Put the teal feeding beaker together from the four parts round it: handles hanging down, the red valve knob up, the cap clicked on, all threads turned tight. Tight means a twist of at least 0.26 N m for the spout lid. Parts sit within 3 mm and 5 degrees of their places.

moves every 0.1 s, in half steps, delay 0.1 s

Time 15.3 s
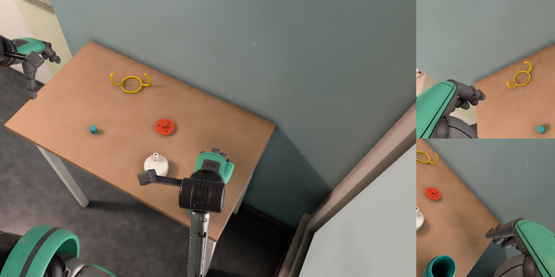C559 R506683333499600499522501597096t515488623i521606624m504606625r487607622l472604602e494702262 L407671397500600500478500402096t515512623i521394624m504394625r487393622l472396602e322654365

hold
B503497496
B509489487
B517479475
B525469464
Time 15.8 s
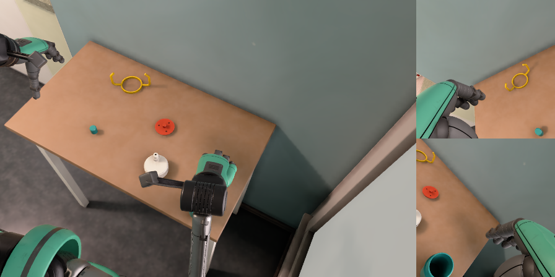C559 R509682331500600499525501597096t515488623i521606624m504606625r487607622l472604602e496702261 L411671397501600500476500403096t515512623i521394624m504394625r487393622l472396602e325654367

B531461455
B534456450
B534456449
B532459452
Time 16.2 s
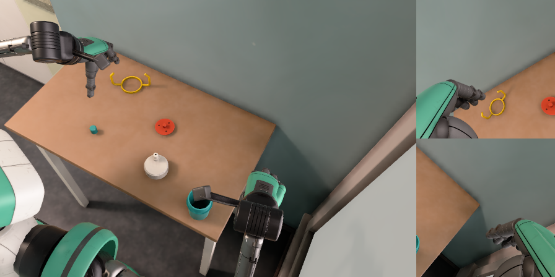C559 R538684319499600499539501592096t515488623i521606624m504606625r487607622l472604602e514702251 L452672399500600500462500407096t515512623i521394624m504394625r487393622l472396602e362654382

B528464458
R494496498 B522473467
B513483480
hold
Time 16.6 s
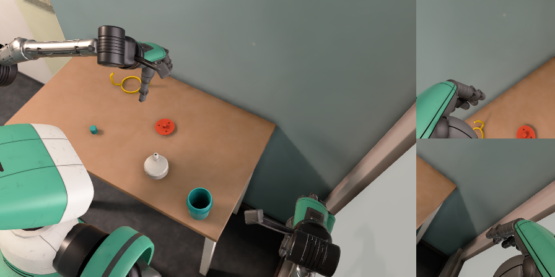C559 R556684308498600500547501588096t515488623i521606624m504606625r487607622l472604602e524702243 L478672396499600500453499412096t515512623i521394624m504394625r487393622l472396602e386654388

hold
hold
hold
hold
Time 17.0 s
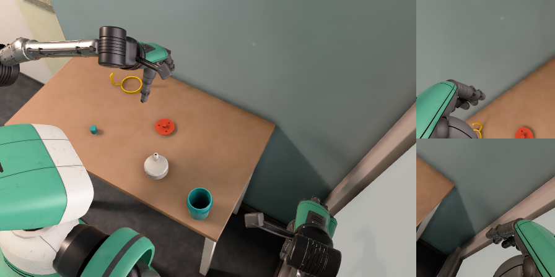C559 R554683308499600500547501588096t515488623i521606624m504606625r487607622l472604602e524702243 L476671396500600500453500412096t515512623i521394624m504394625r487393622l472396602e386654388

hold
L498498499
hold
hold
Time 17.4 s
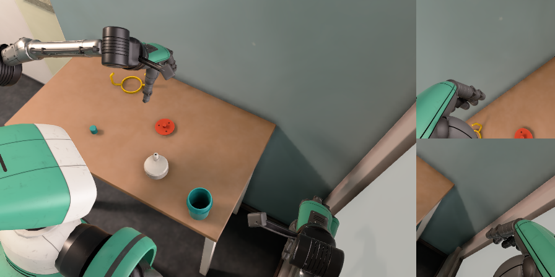C559 R555683308499600499547501588096t515488623i521606624m504606625r487607622l472604602e525702243 L477671396500600500453500412096t515512623i521394624m504394625r487393622l472396602e386654388

hold
hold
E512502
E537505
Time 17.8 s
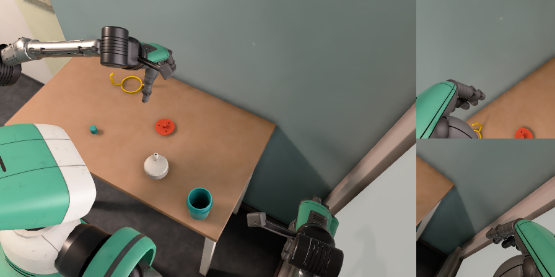C559 R555683308499600499547501588096t515488623i521606624m504606625r487607622l472604602e525702243 L477671396500600500453500412096t515512623i521394624m504394625r487393622l472396602e386654388

E564509
E580511
E573510
E548506
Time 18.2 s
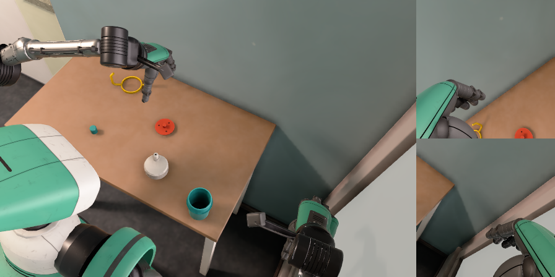C559 R555683308499600499547501588096t515488623i521606624m504606625r487607622l472604602e525702243 L477671396500600500453500412096t515512623i521394624m504394625r487393622l472396602e386654388

hold
hold
hold
hold
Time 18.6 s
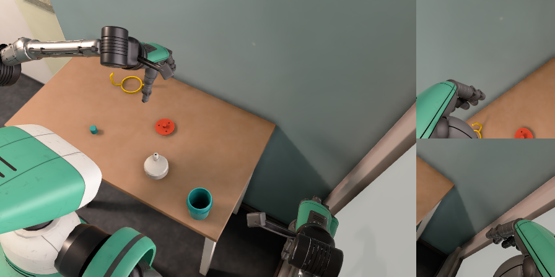C559 R555683308499600499547501588096t515488623i521606624m504606625r487607622l472604602e525702243 L477671396500600500453500412096t515512623i521394624m504394625r487393622l472396602e386654388

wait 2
L490504514t500497501i500503501m500504500r500504500l500503502
L481508532500502500500t500496501i500505501m500505500r500505500
L467514559500504500500t500495501m500505500r500505500l500503502
L456520578500506500500t500494501i500504501m500502500r500503500l500502501
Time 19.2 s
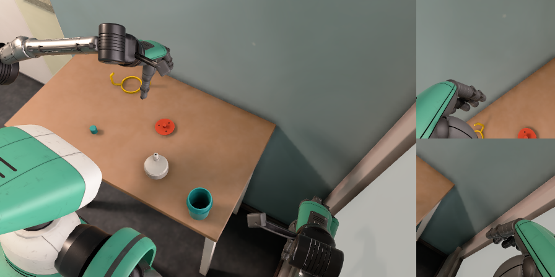C559 R555683308499600500547501588096t515488623i521606624m504606625r487607622l472604602e525702243 L474672400500600500452500412096t515509624i521398625m504398625r488397622l472398604e384655390

L448526594500506500500t500486503i500508502m500505501e443530537
L446526598500506500500t499500500i500501500m500501500e440532533
L446528598500506500500t500503499i500498499e443534529
L448530594500506500500e448536526
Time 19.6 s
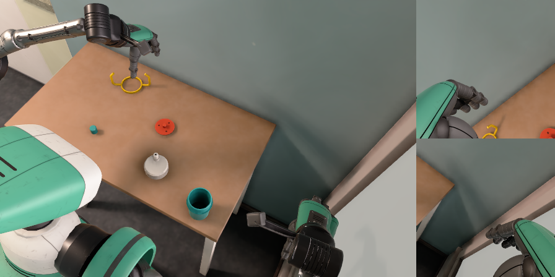C559 R555683308499600500547501588096t515488623i521606624m504606625r487607622l472604602e525702243 L464678419500600500449500414084t515501626i521403626m504401626r488399622l472400605e373661397

L448538591500506500500e451538524
L452546589500508500500t500501500e454540522
L456556581500508500500
L459564571500506500500
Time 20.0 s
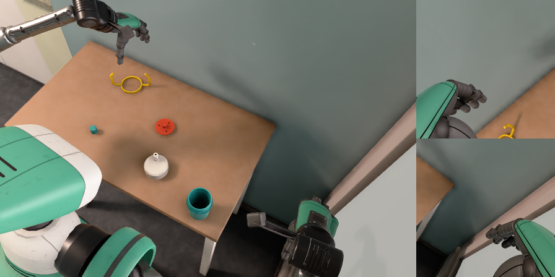C559 R555683308499600499547501588096t515488623i521606624m504606625r487607622l472604602e525702243 L452688440500600499443499418092t515507624i521400625m504400625r488399622l472400604e361671403

L464572561503506501500
L468578553503506501500
L476584543500506500500e467538508
L482588534500506500500
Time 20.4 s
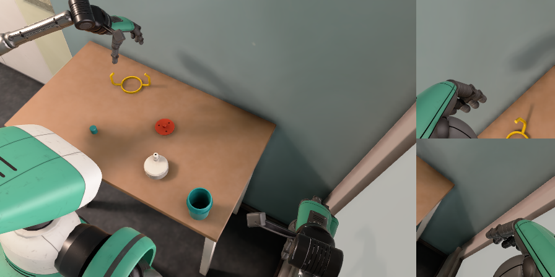C559 R555683308499600500547501588096t515488623i521606624m504606625r487607622l472604602e525702243 L446704451500600500440499420092t515506624i521399625m504400625r488399622l472400604e354680406

L485590527500506500500
L485590525500506500500
L487590523
L489586522500504500500e485530503
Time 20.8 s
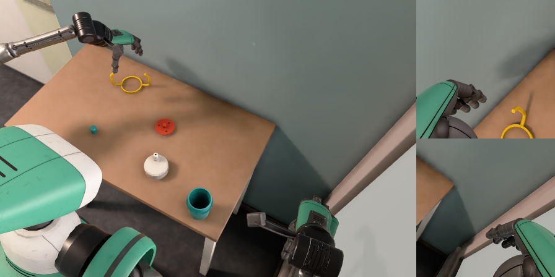C559 R555683308499600500547501588096t515488623i521606624m504606625r487607622l472604602e525703243 L443721456499600499437499422092t515506624i521399625m504400625r488399622l472400604e350686407

L488570518500504500500
L491548511502504499500
L496526505
hold
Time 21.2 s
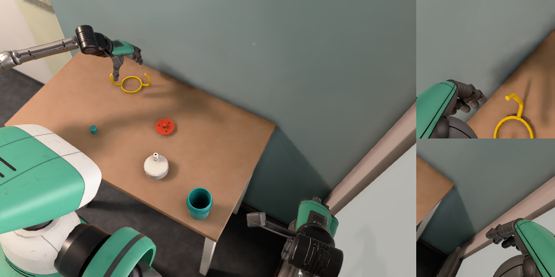C559 R555683308499600499547501588096t515488623i521606624m504606625r487607622l472604602e524702243 L441734460500600500435500424092t515506624i521399625m504400625r488399622l472400604e347692408

hold
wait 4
L499498498
hold
hold
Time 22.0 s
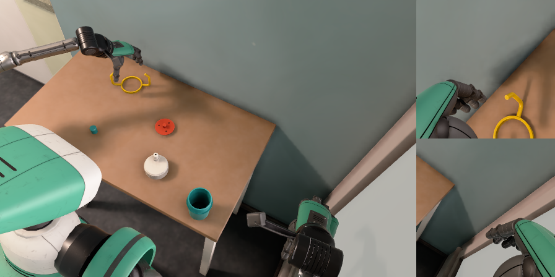C559 R555683308499600499547501588096t515488623i521606624m504606625r487607622l472604602e525702243 L441734460500600500435500424092t515506624i521399625m504400625r488399622l472400604e347692408

L500498500
hold
L500508500
L500522500
L502542499
L502558499499500498500
